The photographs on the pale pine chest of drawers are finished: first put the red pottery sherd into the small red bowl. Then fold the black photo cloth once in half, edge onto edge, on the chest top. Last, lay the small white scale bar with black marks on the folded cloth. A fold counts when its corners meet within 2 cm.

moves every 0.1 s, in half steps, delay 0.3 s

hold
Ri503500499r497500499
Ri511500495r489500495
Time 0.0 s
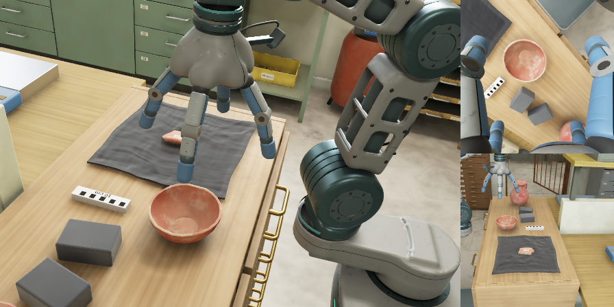C537 R500590372500600500475500403160t500407658i593500658m500593658r407500658e568548380

Ri518500490r482500490
Ri521500487r479500487
hold
Ri513500491r487500491
Ri508500494r492500494
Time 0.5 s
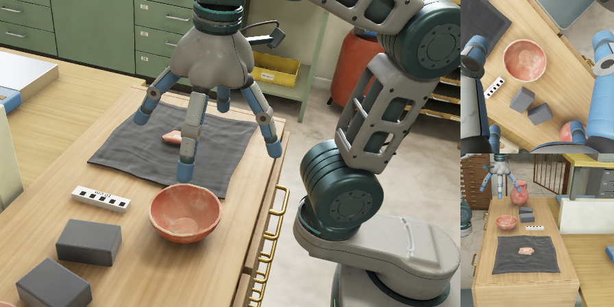C537 R500590372500600500475500403160t500407658i605500652m500593658r395500652e568548380

Ri507500494r493500494
Rt500501500i505500496m500499500r495500496
R497504510t500512500m500488500
R496512528
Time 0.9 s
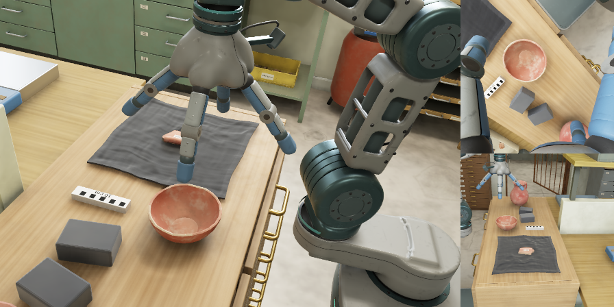C537 R500590372500600500475500403160t500407658i621500641m500593658r379500641e568548380

R491522552t500511500m500489500
R487530571500502500500t500510499m500490499
R484538587t500511500m500489500
R484542597t500511500m500489500
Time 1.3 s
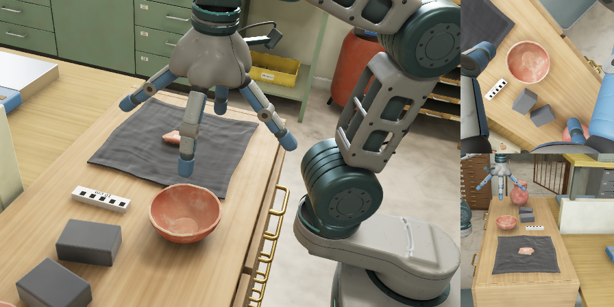C537 R499592376500600500475500403146t500418658i624500638m500583658r376500638e568548381

R483544601500502500500t500512500m500489500
R481542601t500511500m500489500
R482542599500502502500t500511500m500489500
R481542601500504502500t500512500m500489500
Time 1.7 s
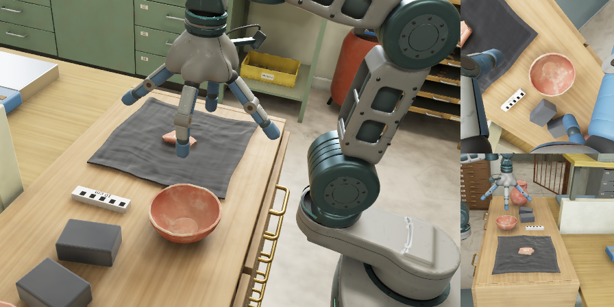C537 R495601398501600500474500403119t500432658i624500638m500570658r376500638e565547387

R482546599t500512500m500489500
R482550597t500512500m500488500
R484558591502502502500t500512500m500488500
R484566585502504502500t500511500m500488500
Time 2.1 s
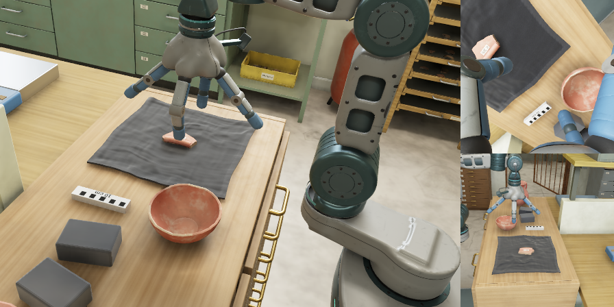C537 R492610417501600499472499404095t500445658i624500638m500559658r376500638e561547393

R485572573t500506500m500488500
R488572559t500504500m500494500
R493562542m500498499
R494544526t500506499i499500501m500494498r501500501
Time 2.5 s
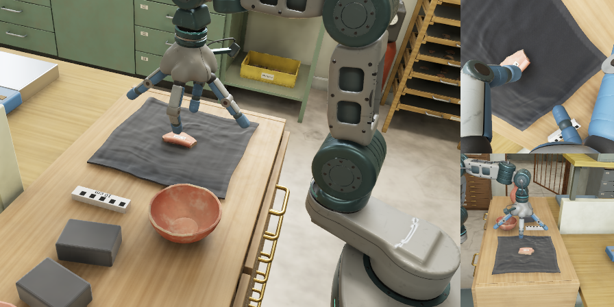C537 R488625438500600499471499404065t500460658i624500638m500544658r376500638e551549405

R495524512502502500500t500501500m500498500
R498510504m500498500
hold
Ri500500499r500500499
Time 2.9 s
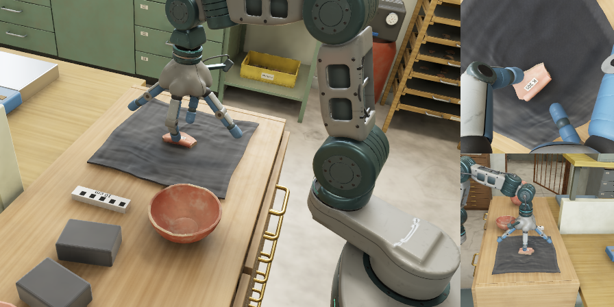C537 R487635445500600499470500405056t500464657i624500638m500538657r376500638e547551410

hold
R496498504i501500499r499500499
R487500509
R487500511
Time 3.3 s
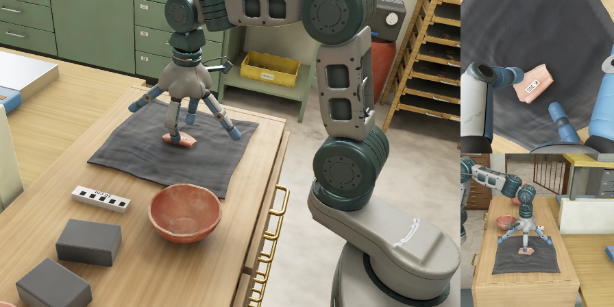C537 R487635445500600500470500405057t500462658i623500638m500538657r377500638e547551410

hold
hold
hold
hold
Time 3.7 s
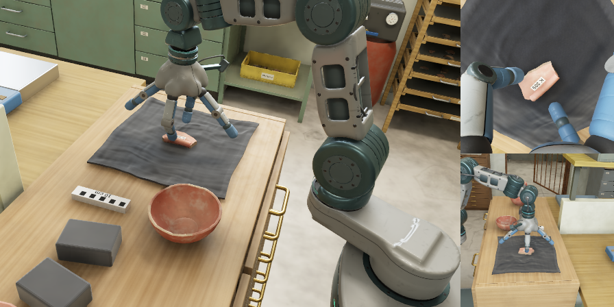C537 R484635446500600500470500405058t500462658i625500638m500538657r375500638e545552411

R500504500
R500508500500498500500
R500510500500496500500
R500510500500496500500
R500510500500496500500
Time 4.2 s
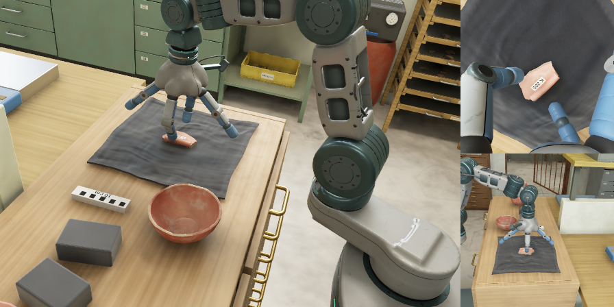C537 R485636446500600500470500405058t500462658i624500638m500538657r375500638e545552411

R500512500500494500500
R500512502
R500510502500498500500
R500510500500498500500
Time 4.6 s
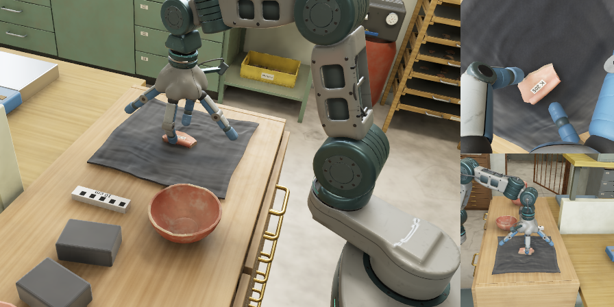C537 R485638446500600500473500404058t500462658i624500638m500538657r375500638e544552411

R500510498
R500510500
R500510500
R500512500
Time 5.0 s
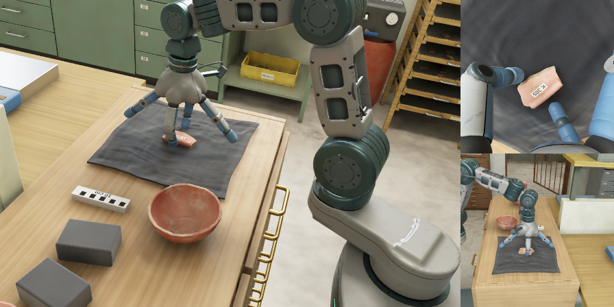C537 R485640447500600500475500403058t500462658i624500638m500538657r375500638e543552412

R500512500
R500510500
R500510500
R500500500
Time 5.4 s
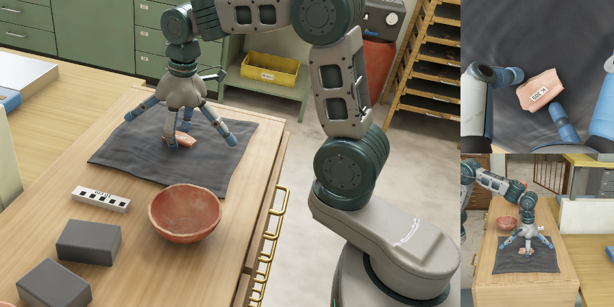C537 R485643446500600500475500403058t500462658i624500638m500538657r375500638e543553412

Rt500499500
hold
hold
hold
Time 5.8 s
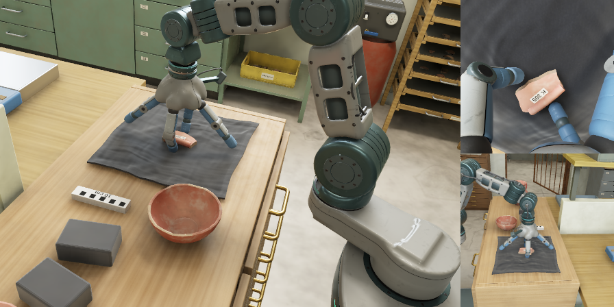C537 R485643446500600500475500403058t500462658i624500638m500539657r375500638e543553412

Rt500499500m500500501
hold
R500500500
R500498500
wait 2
Rt500502500m500496499
Rt500504500m500494499
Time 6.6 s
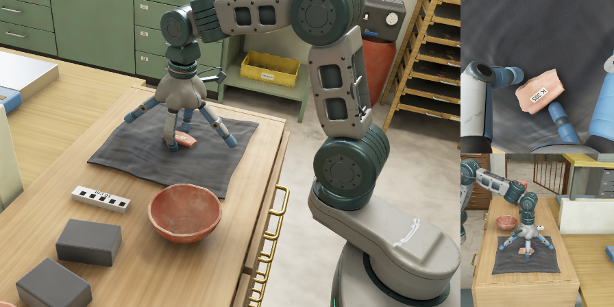C537 R485643446500600500475500403058t500461657i624500638m500538658r375500638e543553412

Rt500504500
Rt500505500m500495500
Rt500505500m500495500
hold
Rt500505500m500495500
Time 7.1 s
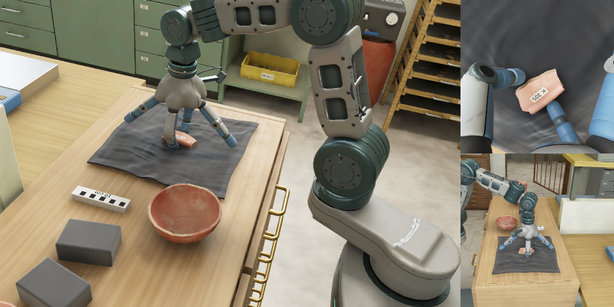C537 R485643446500600500475500403049t500465657i624500638m500533657r375500638e543553412

Rt500505500m500495500
Rt500501500m500499500
Rt500505498i498500502m500492497r502500502
Rt500509496i493500506m500485494r507500506
Rt500512495m500481492
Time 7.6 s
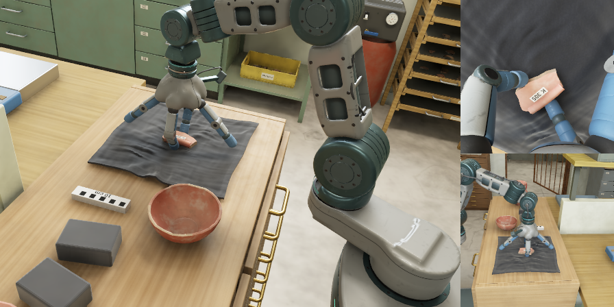C537 R485643446500600500475500403041t500470658i624500638m500530658r375500638e543553412

Rt500511496i493500506m500482493r507500506
Ri493500505r507500505
Ri493500505r507500505
Ri493500505r507500505
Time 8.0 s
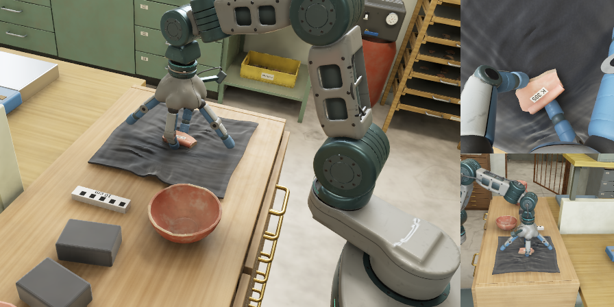C537 R485643446500600500475500403039t500471657i619500643m500529658r381500642e543553412

Ri493500505r507500505
Ri493500505r507500505
R500488500500502500500i493500504r507500504
R502472500500506500500
